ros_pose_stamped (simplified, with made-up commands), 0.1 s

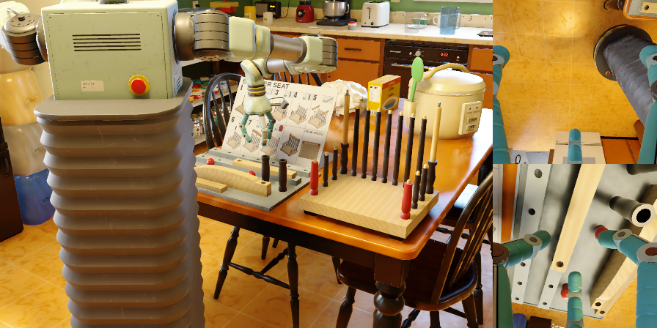R 452 -335 143, -2 -7 -100, -71 71 -3, 60, tips 0 -38 147, 33 19 147, -32 19 146. L 511 254 464, 0 0 -100, 0 -100 0, 142, tips 0 82 147, 71 -41 147, -71 -41 147. Base. Camera -1241 -329 712, 93 2 -36, 2 -100 -2
right_pose: {position: {x: 0.4521, y: -0.3348, z: 0.1430}, orientation: {x: 0.382, y: -0.924, z: 0.027, w: 0.020}}
right_gripper: {position: 0.0596}
right_thumb: {thumb_x: 0.0000, thumb_y: -0.0383, thumb_z: 0.1468}
right_index: {index_x: 0.0328, index_y: 0.0187, index_z: 0.1468}
right_middle: {middle_x: -0.0323, middle_y: 0.0188, middle_z: 0.1463}
left_pose: {position: {x: 0.5112, y: 0.2539, z: 0.4643}, orientation: {x: -1.000, y: 0.000, z: 0.001, w: 0.000}}
left_gripper: {position: 0.1421}
left_thumb: {thumb_x: 0.0000, thumb_y: 0.0820, thumb_z: 0.1466}
left_index: {index_x: 0.0711, index_y: -0.0410, index_z: 0.1465}
left_middle: {middle_x: -0.0711, middle_y: -0.0411, middle_z: 0.1465}
base: {forward: 0.0000, left: 0.0000, turn_left: 0.000}

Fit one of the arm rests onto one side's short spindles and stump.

right_pose: {position: {x: 0.4480, y: -0.3382, z: 0.1115}, orientation: {x: 0.418, y: -0.908, z: 0.017, w: 0.010}}
right_gripper: {position: 0.0605}
right_thumb: {thumb_x: 0.0000, thumb_y: -0.0380, thumb_z: 0.1468}
right_index: {index_x: 0.0333, index_y: 0.0189, index_z: 0.1469}
right_middle: {middle_x: -0.0329, middle_y: 0.0185, middle_z: 0.1467}
left_pose: {position: {x: 0.5112, y: 0.2540, z: 0.4643}, orientation: {x: -1.000, y: 0.000, z: 0.001, w: 0.000}}
